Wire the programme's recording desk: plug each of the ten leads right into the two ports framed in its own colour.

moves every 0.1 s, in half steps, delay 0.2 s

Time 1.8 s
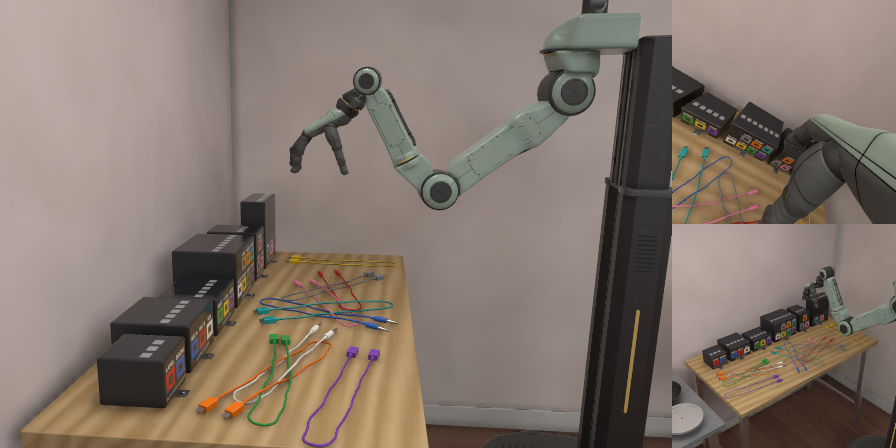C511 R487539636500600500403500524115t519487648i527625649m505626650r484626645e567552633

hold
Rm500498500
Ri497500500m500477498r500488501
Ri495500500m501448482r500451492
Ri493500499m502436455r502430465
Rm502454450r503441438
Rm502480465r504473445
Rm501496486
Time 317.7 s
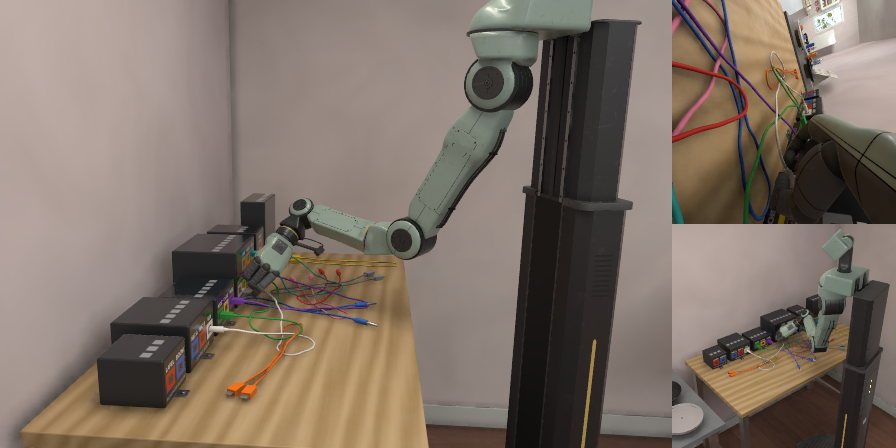C511 R445620612442582500493495400006t522538629i524573631m508552589r487548580e545576592

Rt500502500i500495500
Rt500503500i501495500
Rt500504500i500499500
Rt500504500i500501500
Rt500504500
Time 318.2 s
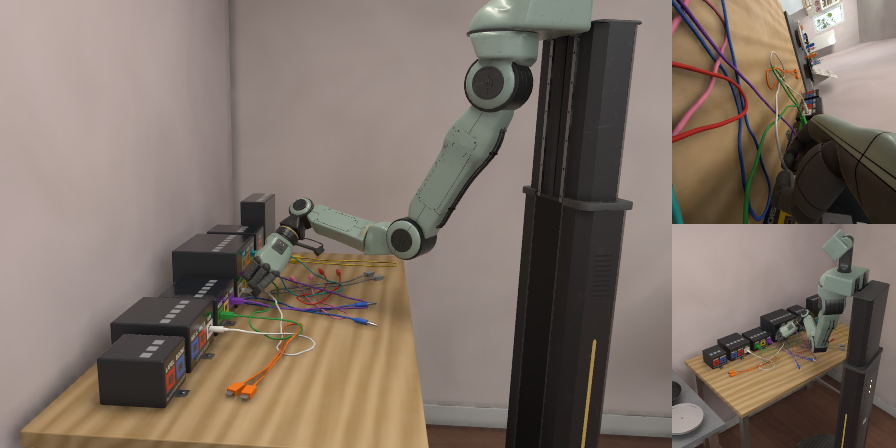C511 R445620612442582500493495400000t523542629i525567631m508552589r487548580e545576592

Rt500504500
Rt500500499i500498499
Rt500502498i501495498m500500498r500500498
Rm500500496r500500496
hold
Rm500500496r500500496
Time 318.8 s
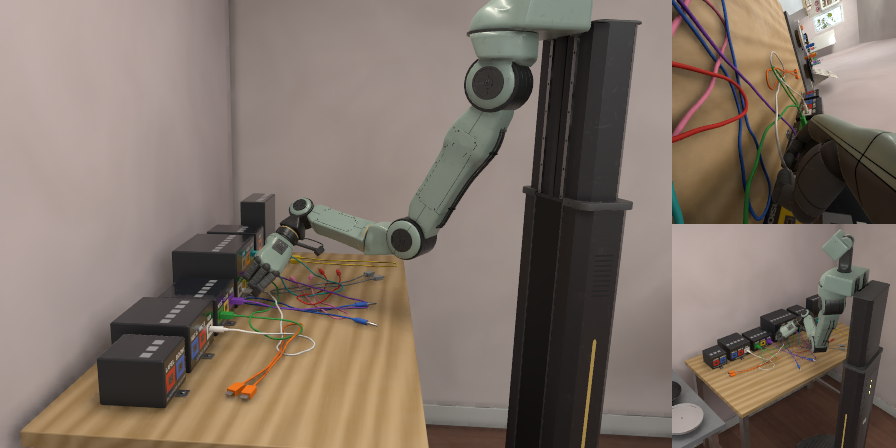C511 R445620612442582500493495400000t522545628i525567631m508552588r487549579e545576592

Rm500500496r500500497
Rt500503499m500500496r500500497
Rm500500496r500501497
Rr500501497
Ri500496498m500501497
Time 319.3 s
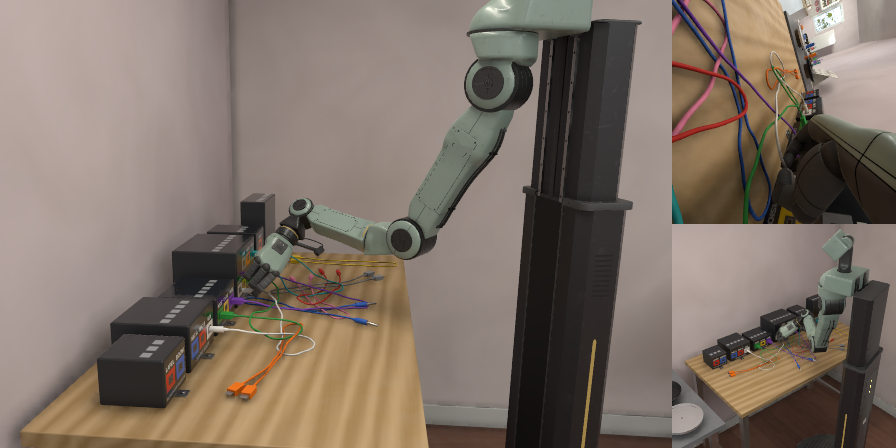C511 R445620612442582500493495400000t522545628i525566631m508552582r487549573e545576592

R501500501r500501498
hold
Rm500500499r500501498
hold
Rt501504498
Rt501507497i501493497
Rt501510495i502489495
Rt501511494i502489494
R497498500i502489494m500501499r500501500
R494500500r500501499
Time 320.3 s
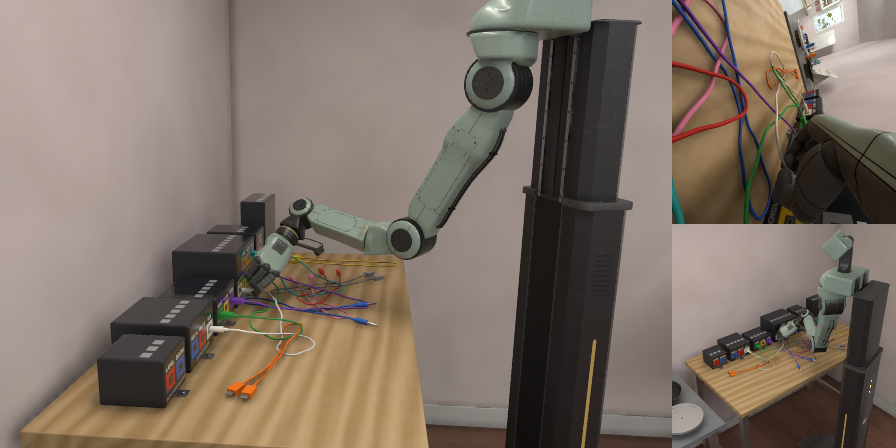C511 R445620612442582500493495400000t522546628i525565630m508553577r487551568e545576592

R492500500
R487500501t501511495m500500499
R482498501
R479498501
R479500501
